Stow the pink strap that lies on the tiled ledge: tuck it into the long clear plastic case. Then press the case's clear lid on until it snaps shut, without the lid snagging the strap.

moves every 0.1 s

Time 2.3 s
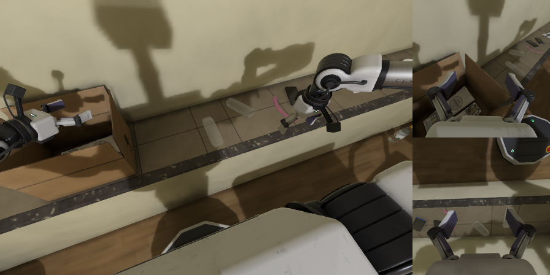C557 R576622344500600500406500466096e639543302 L404600346536540585592499462096e383509263

R500499498 L500499499
R502499501501505500500
R505499506502512499494
R508499513504521498500
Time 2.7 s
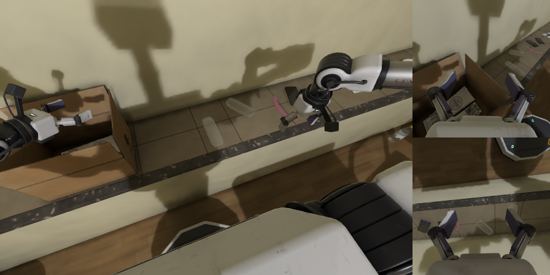C557 R577622345500600501404500473096e639544302 L404600346536540585592499462096e383509263

R511499518506529497491
R512499521507535497500
R513498522508536498496 L499500498
R513498523509537498500
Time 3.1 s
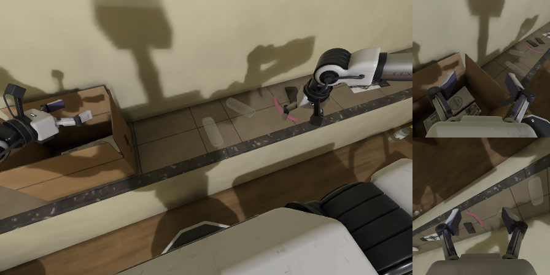C557 R582622355507599509403505523083e636538304 L404600346536540585592499462096e383509263

R513498523510537499496
R514498524511537500500
R514498524511536501496
R514497524512536501500 L500499499
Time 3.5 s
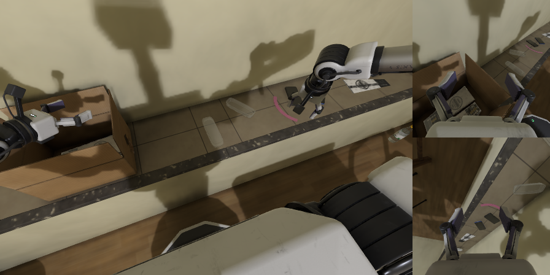C557 R588622365514598517427498568074e632534307 L404600346536540585592499462096e382509263

R514497523512536502496
R513497522513535503500
R513497523514535505496
R513497523514534506500
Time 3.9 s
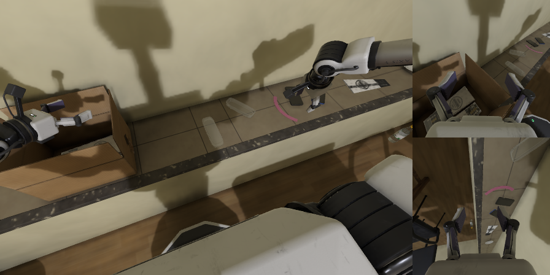C557 R593621374519595526468481593066e629531309 L404600346536540585592499462096e383509263

R513496523514534507496
R513496523515534507500
R512496523515534509496
R511496524516533510500
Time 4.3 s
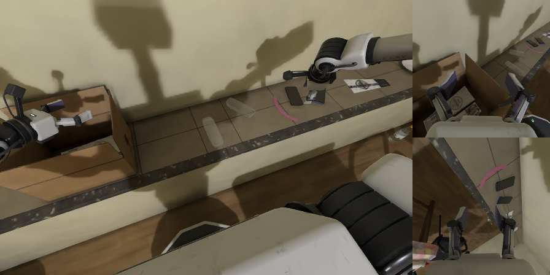C557 R598620384523591534515462591058e627529312 L404600346536540585592499462096e383509263

R510496524516533511496
R510496523516532511500
R509496523516531511496
R508495523517531512500
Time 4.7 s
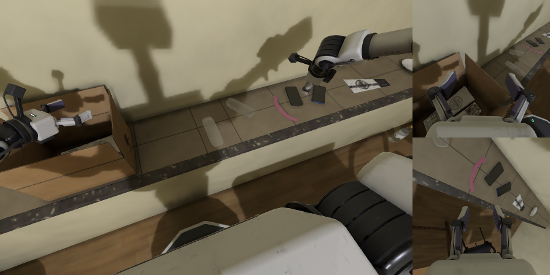C557 R602619394526587542557451566050e623528315 L404600346536540585592499462096e383509262

R508495524517531513495
R507495525518531514500
R506496526518531515495
R504496525518530515500
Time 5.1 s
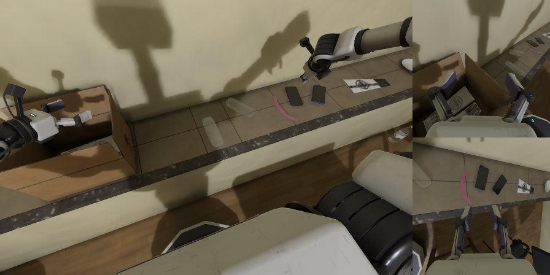C557 R605618405530581550587455522039e618526320 L404600346536540585592499462096e383509262

R503496525519529516495
R502496525519528517500
R501497526519527518496
R499498524518525518500
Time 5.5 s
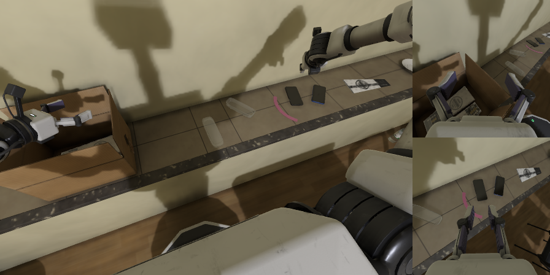C557 R606617416532575558595477478030e610525326 L404600345536540585592499462096e383509262

R497498522516522517500
R497498517513517514500
R498499511509512510500
R498499505506507506500
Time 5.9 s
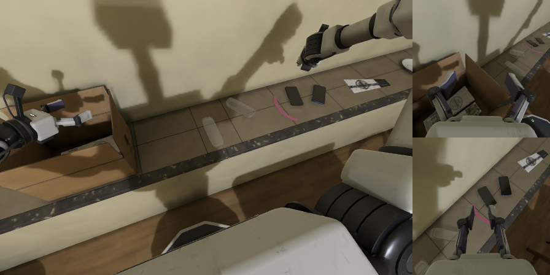C558 R605617422532572562589498455030e604526331 L404600345536540584592499462096e383509262

hold
hold
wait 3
R500498498
R500497498
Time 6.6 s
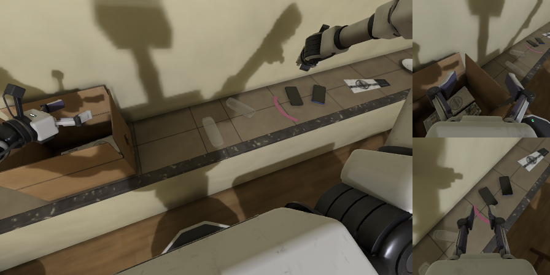C557 R605617422532571563589500454030e604526331 L404600345536540585592499462096e383509262

hold
hold
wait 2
R499500498
R499501498
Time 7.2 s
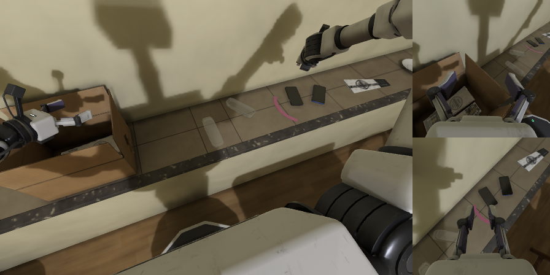C557 R605617422532571563589500454030e604526331 L404600345536540584592499462096e383509262

R500504498e497506502 Le502503499
R500506499e498509502 Le502504496
R500508499e498511501 Le503505495
R500508499e497511502 L500497499e503504494
